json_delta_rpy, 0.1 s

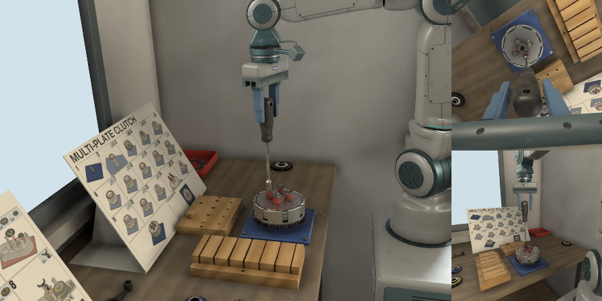R 422 66 1106, 0 1 -100, 43 90 0, 43. Base. Camera 230 1056 1402, 27 -90 -35, -96 -26 -6

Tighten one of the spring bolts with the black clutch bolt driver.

{}
